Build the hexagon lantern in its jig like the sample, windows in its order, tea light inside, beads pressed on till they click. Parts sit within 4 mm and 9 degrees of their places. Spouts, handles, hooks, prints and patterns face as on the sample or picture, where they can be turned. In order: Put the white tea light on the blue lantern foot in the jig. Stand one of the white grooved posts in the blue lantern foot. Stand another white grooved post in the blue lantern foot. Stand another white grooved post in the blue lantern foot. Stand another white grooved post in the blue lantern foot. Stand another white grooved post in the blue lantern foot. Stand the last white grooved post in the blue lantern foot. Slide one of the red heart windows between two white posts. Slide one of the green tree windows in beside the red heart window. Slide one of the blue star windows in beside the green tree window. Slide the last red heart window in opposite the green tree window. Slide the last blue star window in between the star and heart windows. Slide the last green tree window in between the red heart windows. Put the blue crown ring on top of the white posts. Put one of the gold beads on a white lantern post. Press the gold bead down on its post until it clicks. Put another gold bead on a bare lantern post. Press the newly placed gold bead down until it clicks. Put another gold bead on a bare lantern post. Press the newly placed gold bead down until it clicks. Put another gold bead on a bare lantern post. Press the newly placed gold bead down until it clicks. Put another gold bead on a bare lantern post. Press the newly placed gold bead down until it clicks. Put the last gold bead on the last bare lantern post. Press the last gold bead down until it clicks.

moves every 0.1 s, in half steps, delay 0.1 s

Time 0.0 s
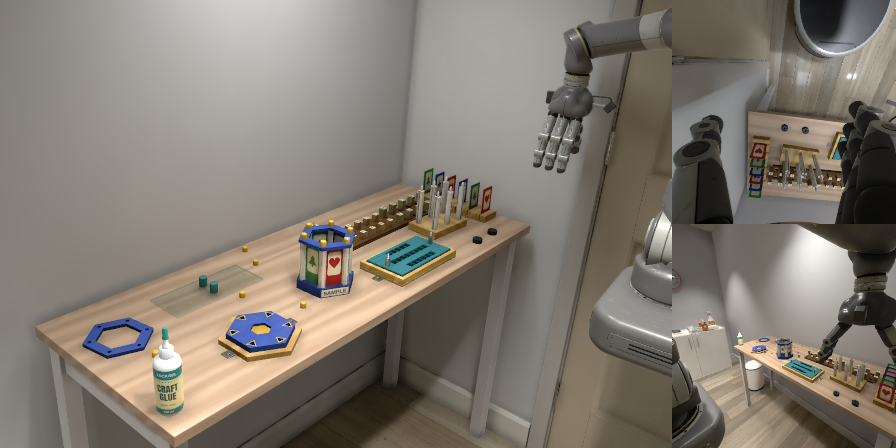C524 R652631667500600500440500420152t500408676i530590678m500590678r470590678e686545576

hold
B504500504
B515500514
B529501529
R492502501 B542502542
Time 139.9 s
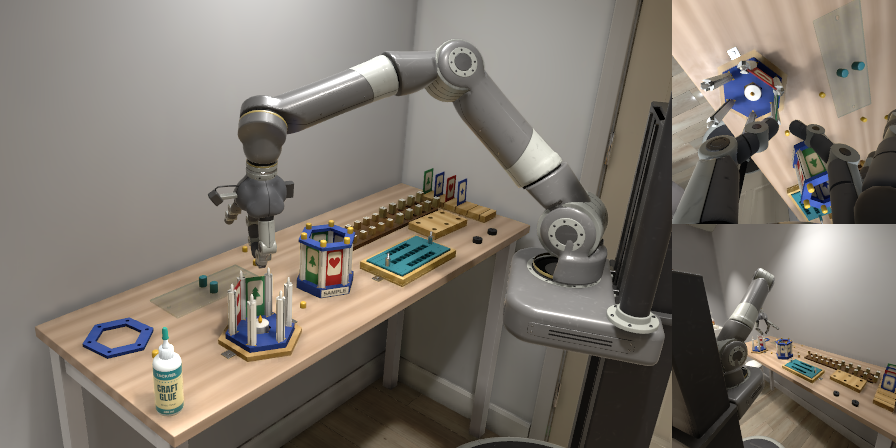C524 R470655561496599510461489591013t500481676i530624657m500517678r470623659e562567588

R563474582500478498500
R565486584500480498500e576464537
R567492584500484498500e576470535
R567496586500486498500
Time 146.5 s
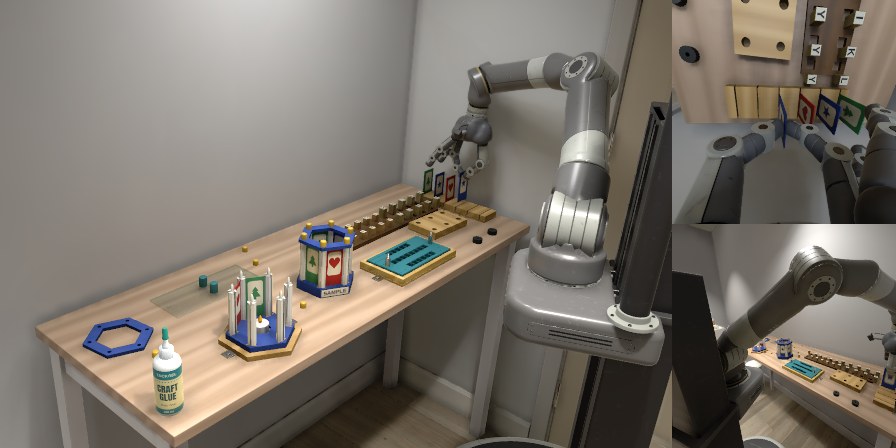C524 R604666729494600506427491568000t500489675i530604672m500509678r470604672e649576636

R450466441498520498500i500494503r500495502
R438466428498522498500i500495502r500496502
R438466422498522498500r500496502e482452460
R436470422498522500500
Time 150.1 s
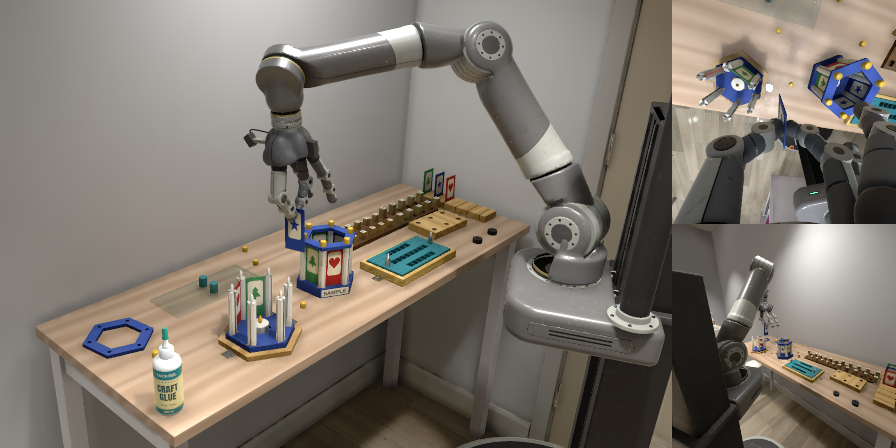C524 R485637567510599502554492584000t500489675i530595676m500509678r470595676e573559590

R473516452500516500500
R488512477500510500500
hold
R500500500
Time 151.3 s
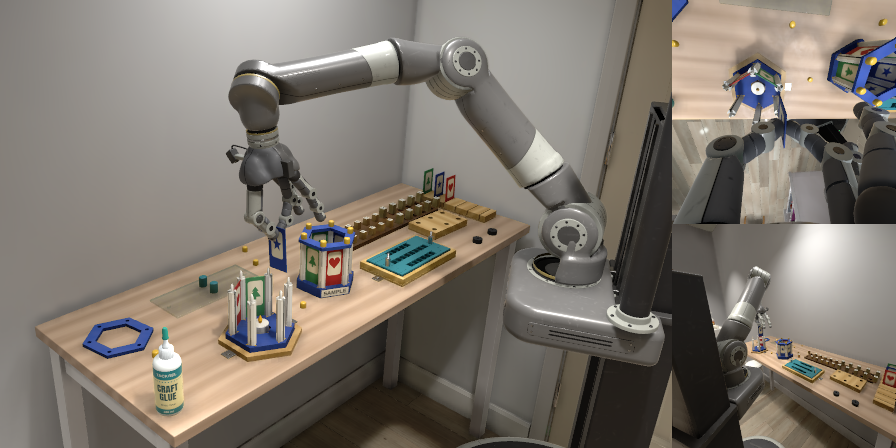C524 R478641556514599504565488575000t500489675i530595676m500509678r470595676e562565583

R502516500
R500516500
R500512500
R500506500
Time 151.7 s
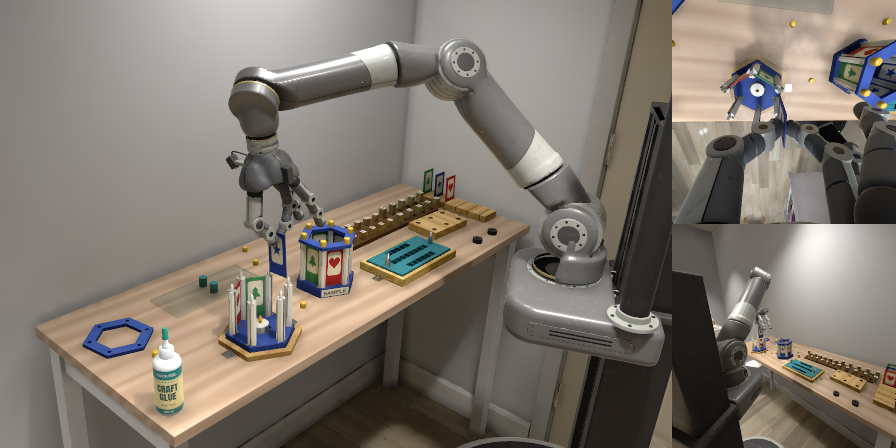C524 R478644556514599504565488575000t500489675i530595676m500509678r470595676e562566584

R500502500
hold
hold
R500502502
R500504502
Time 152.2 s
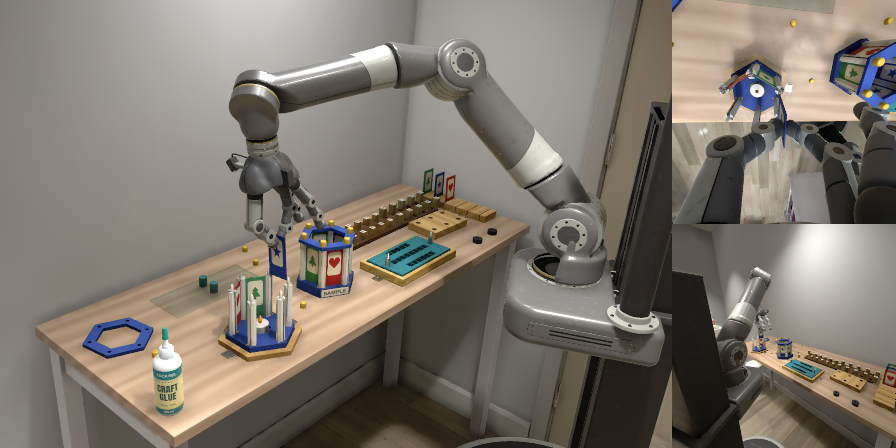C524 R478645556514599504565488575000t500489675i530595676m500509678r470595676e562566584

R502506500
R502506500
R500502500502500502500
R502502500504500504500
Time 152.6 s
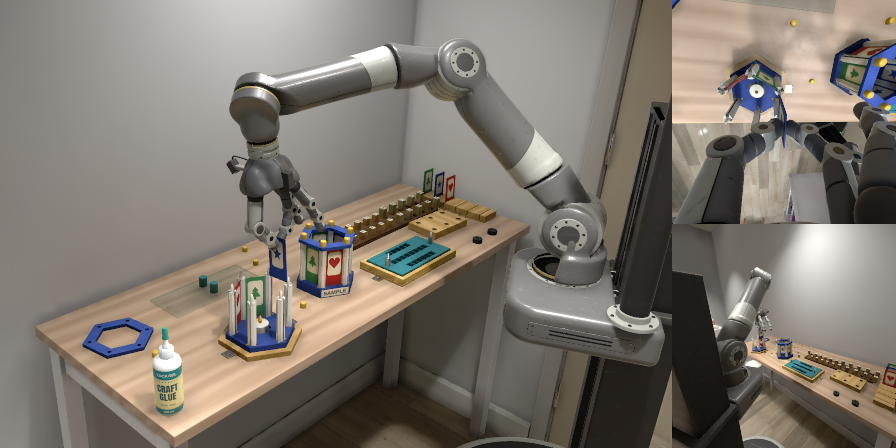C524 R478646556513599504565488575000t500489675i530595676m500509678r470595676e562566584

R504502498504500504500
R504504496502500504500
R506506495505500506500
R506508495505500506500
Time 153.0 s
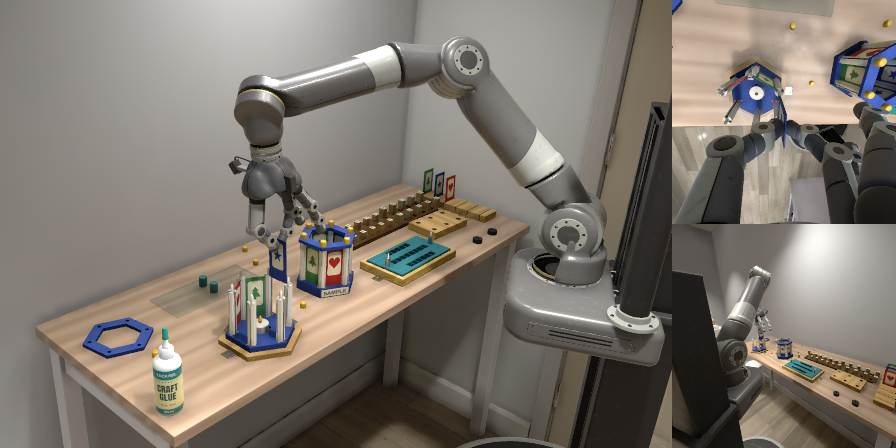C524 R479647555510599507565488575000t500489675i530595676m500509678r470595676e563565584

hold
hold
hold
R502500500
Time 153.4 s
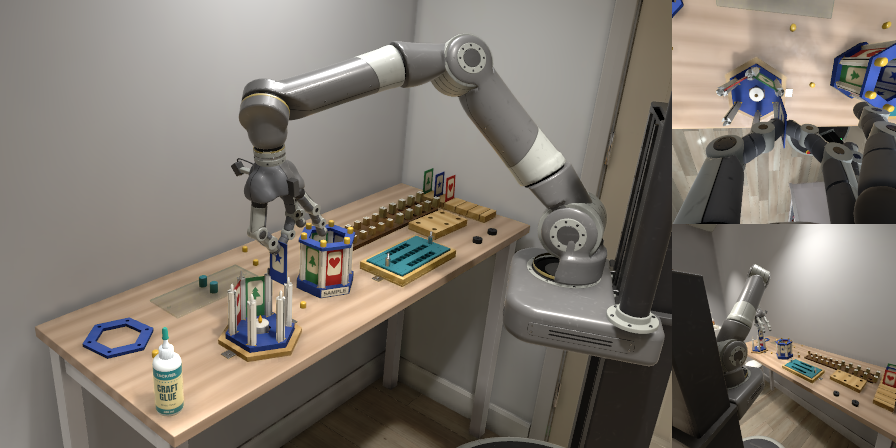C524 R479648555508599509566488574000t500489675i530595676m500509678r470595676e564563583

R502504500
R500520500
R500542500e489512511
R500560500e485518516
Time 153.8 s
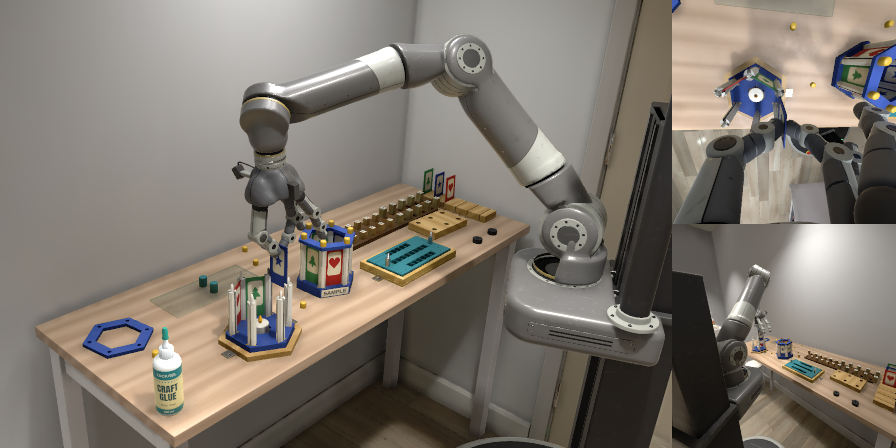C524 R479651555508599509566488574000t500489675i530595676m500509678r470595676e564564584

R500566500e483518514
R500562500e485518512
R500556500e487518509
R500542500e491514507
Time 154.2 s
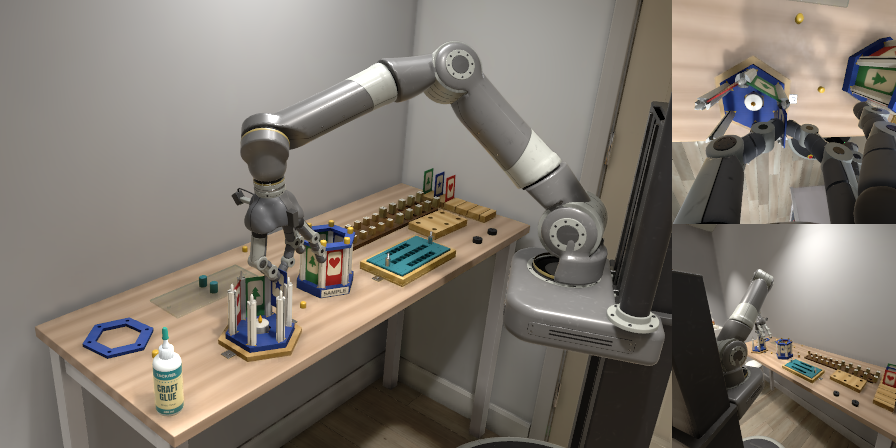C524 R479665555509599509566487574000t500489675i530595676m500509678r470595676e560568587

R500526500e494508505
R500512500
hold
hold
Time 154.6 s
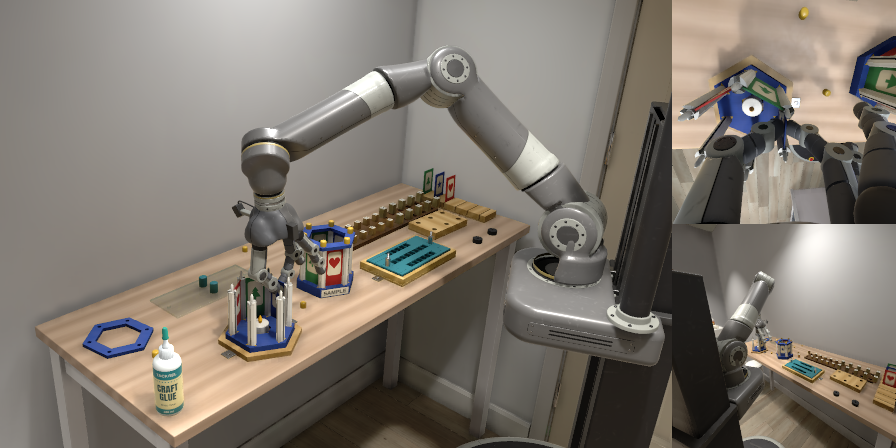C524 R479670555509599509566488574000t500489675i530595676m500509678r470595676e558570587

Rt500505498m500492497
Rt500502499m500497499
Rt500499500m500501500
Rt500498500m500502500
Rt500497500m500503500
Rt500495500m500504500
Rt500494500i500514493m500505500r500514492
Ri500517491r500520488
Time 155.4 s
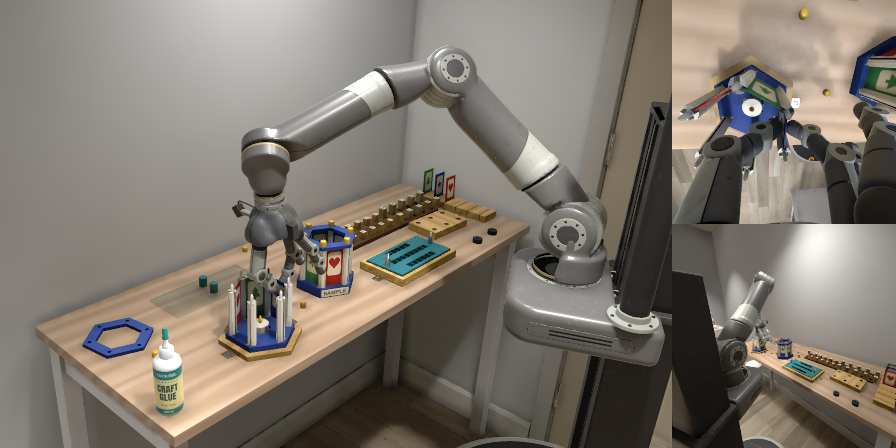C524 R479670555509599509566488574004t500486676i530595676m500513678r470595676e558570587

Ri500517490r500522486
Ri500516489r500515489
Ri500513490r500510492
Ri500509493r500506495
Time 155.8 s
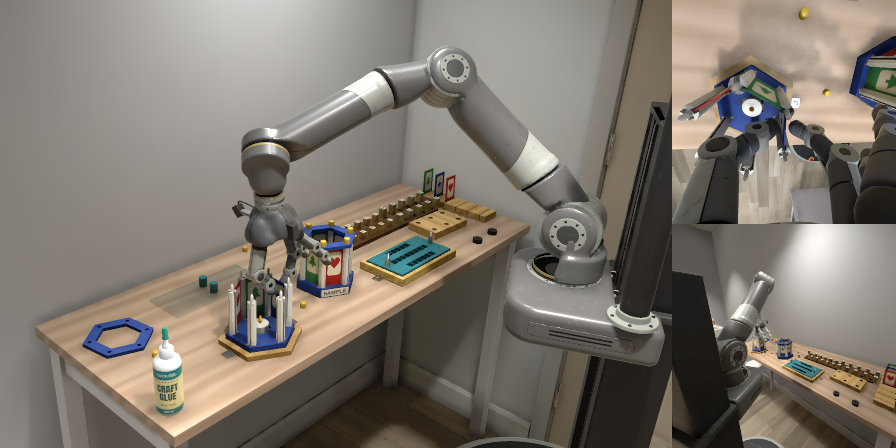C524 R479670555509599509566488574012t500481676i530615665m500516678r470618663e558570587

Rr500504497
Ri500504496
Ri500502498
R502496500i500502498
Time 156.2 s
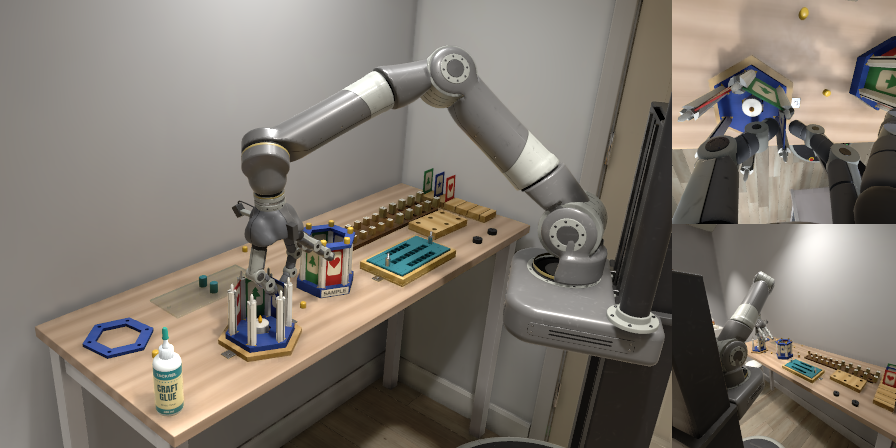C524 R479670555509599509566488574012t500481676i530623658m500516678r470625657e558570587

R502472500i500503497
R502448504
R510442515
R521452530i500504496
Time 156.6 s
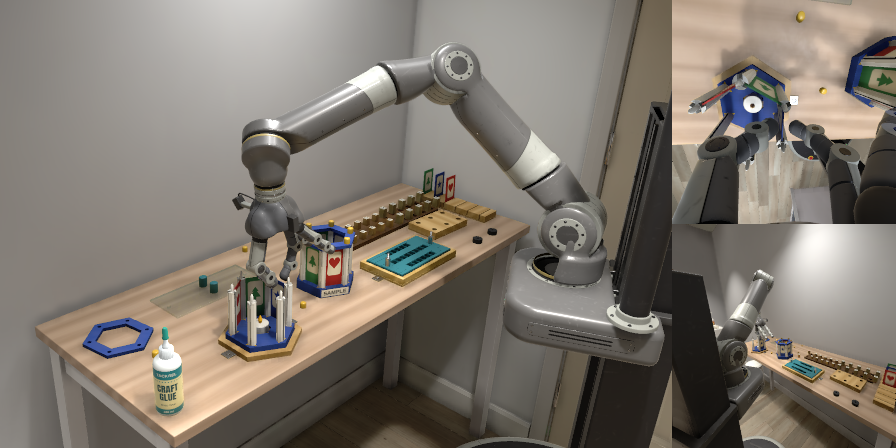C524 R479664555508599509566488575012t500481676i530622659m500516678r470624657e561568587

R538462555e551466525
R554470573e564462532
R559478585e569462529
R559484587e567466523
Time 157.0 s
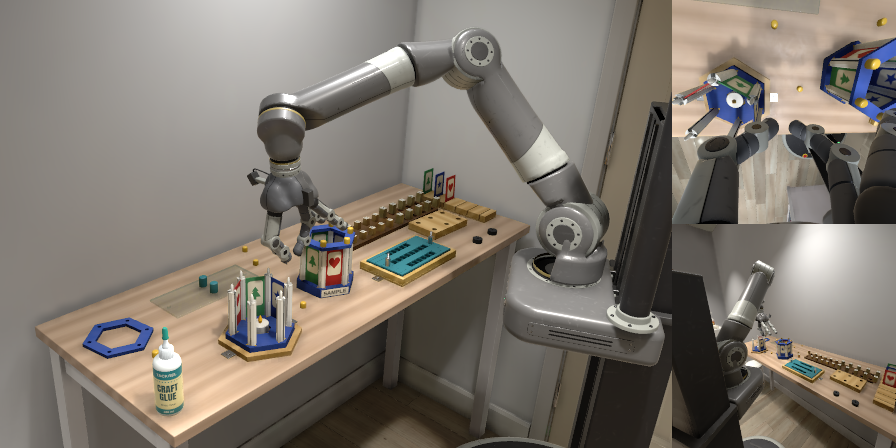C524 R487656566508599509566488574012t500481676i530622659m500516678r470624657e572560591

R557490587500496498500e566470519
R559494589500490498500e564472516
R557496589500484498500e563474512
R557496587498480498500e561478510
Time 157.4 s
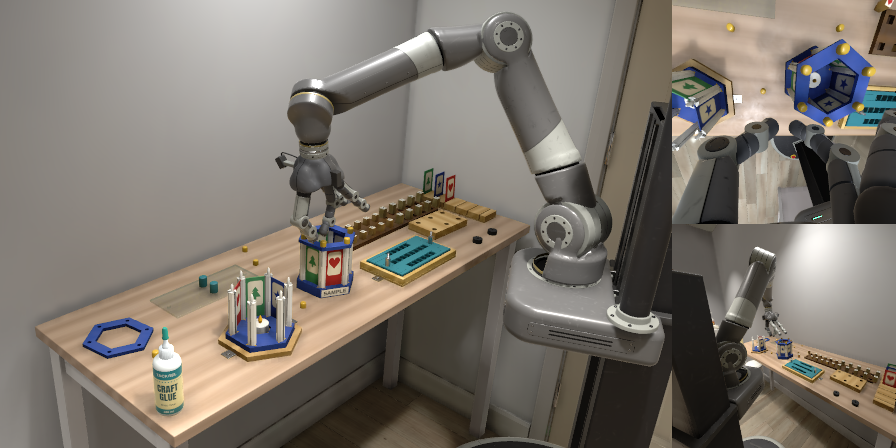C524 R500653585508599509563488577012t500481676i530622659m500516678r470624657e587553595

R557498589498476498500e561482508
R557500589498474500500e557484504
R557500589498472500500e555486503
R557500589498470500500e549488503
